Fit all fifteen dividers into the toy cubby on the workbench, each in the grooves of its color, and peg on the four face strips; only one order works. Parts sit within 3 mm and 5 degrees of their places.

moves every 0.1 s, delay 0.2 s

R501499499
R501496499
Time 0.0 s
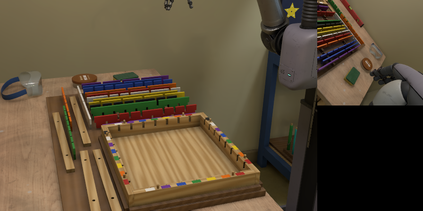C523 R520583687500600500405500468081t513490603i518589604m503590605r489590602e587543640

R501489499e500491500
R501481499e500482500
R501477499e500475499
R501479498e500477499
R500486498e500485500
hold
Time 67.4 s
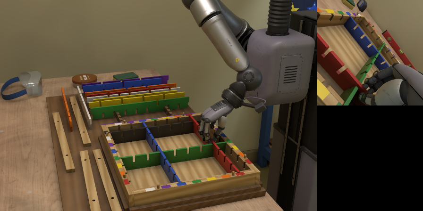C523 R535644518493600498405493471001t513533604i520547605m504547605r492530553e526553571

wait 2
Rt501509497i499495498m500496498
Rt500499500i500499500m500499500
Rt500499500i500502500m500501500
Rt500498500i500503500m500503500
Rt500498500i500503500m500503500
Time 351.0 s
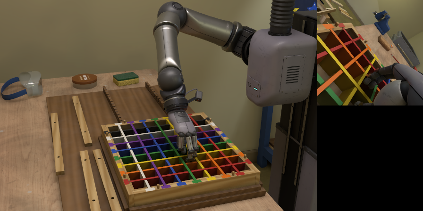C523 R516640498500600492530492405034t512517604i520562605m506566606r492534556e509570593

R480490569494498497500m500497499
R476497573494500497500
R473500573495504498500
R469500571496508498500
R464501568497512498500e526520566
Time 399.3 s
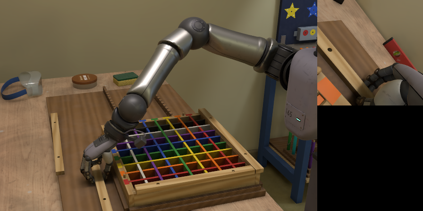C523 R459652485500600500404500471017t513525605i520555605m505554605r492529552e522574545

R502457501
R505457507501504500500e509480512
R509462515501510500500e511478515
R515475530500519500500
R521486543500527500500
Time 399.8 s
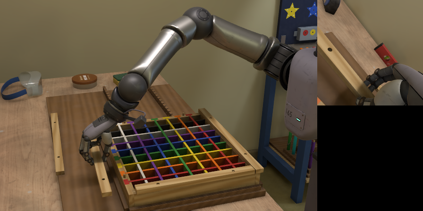C523 R460636487500600500403500475017t513525605i520555605m505554605r492529552e526566549

R525494553500532500500
R527497556501535500500
R528498557501536500500e517480522
R528498557501536500500e516484522
R528498558500536500500e516487523
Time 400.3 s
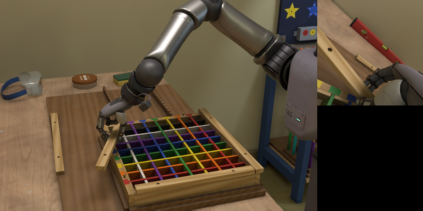C523 R470633507500600500402500519017t513525605i520555605m505554605r492529552e533555558

R528499558500536500500e516489522
R528499558501537500500e515491521
R528499557501537500500
R528499557501536500500
R528499556501536499500
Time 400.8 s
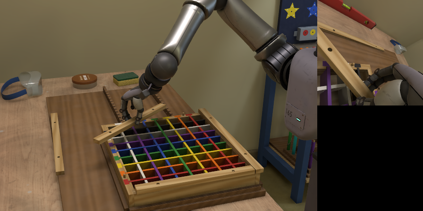C523 R482632532499600500425500566017t513525605i520555605m505554605r492529552e540550568

R526499553501534499500e514498523
R523501547501530499500
R517505535501522500500
R512509523500515500500
R506508511
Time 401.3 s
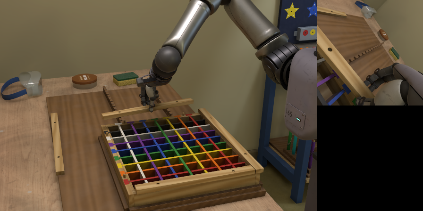C523 R492633553500600500463500593017t513525605i520555605m505554605r492529552e546549577

hold
R501501501501501500500
hold
hold
hold
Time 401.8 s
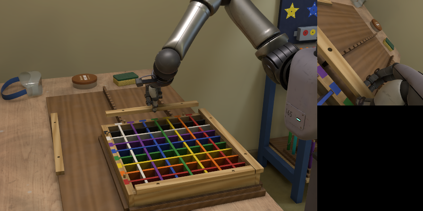C523 R494635556500600500469500595017t513525605i520555605m505554605r492529552e546550578

hold
hold
R500499498
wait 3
R502500495
R503502491499500500500
R504503488499500501500
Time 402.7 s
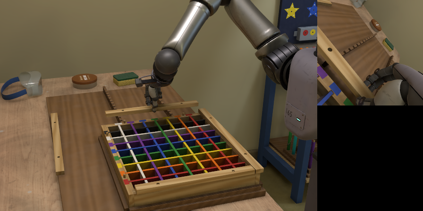C523 R493635556500600501469499595017t513525605i520555605m505554605r492529552e546550577

R504503488
R503504492
R502504496
R501504498
R501504499
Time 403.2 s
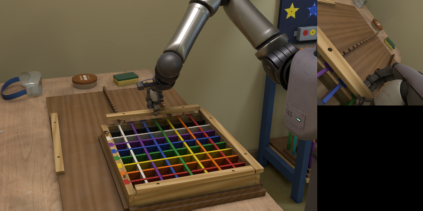C523 R494637552499600500469500595017t513525605i520555605m505554605r492529552e544550575

R502504500
R503503500
R503503500500500499500
R502503499e498504503
hold
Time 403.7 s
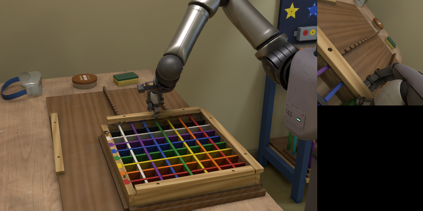C523 R495639552499600500469500595017t513525605i520555605m505554605r492529552e544550574

R500502499500500499500
R500502499
hold
hold
R500500498
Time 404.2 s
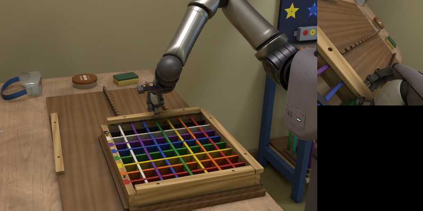C523 R495639552500600500469500595016t513526604i520555605m505554605r492529552e543551575

R500498498
R500498497
R499498496
R499499497
R499499499
R499499501
R499499502
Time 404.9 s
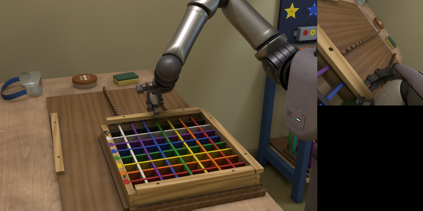C523 R494639552501600500469500595017t513525605i520555605m505554605r492529552e543551574

R501500502
R502499502
R503499500
R503499499
R503500498
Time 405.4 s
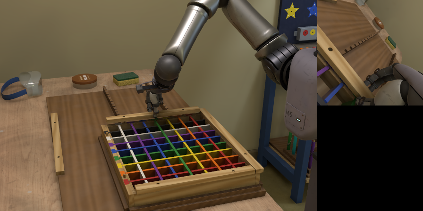C523 R494638553500600500469501595017t513525605i520555605m505554605r492529552e544551575

R502500497
R501501497
R500503498
R499503499
hold
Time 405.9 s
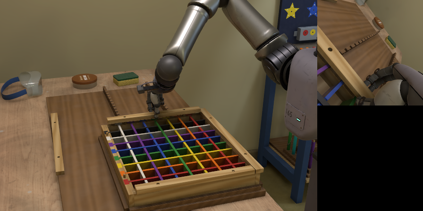C523 R495639552500600500469500595016t513525604i520555605m505554605r492529552e543551575

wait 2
R501499499
hold
R501499499500499501500
R501498499
R500497500500498501500
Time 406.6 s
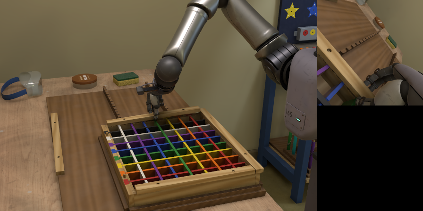C523 R494640552501600500469500595017t513525604i520555605m505554605r492529552e543551574

R499498500500497501500
R499498500500498501500
R499499498500500500500
R500499497500503500500
R500500497500504500500
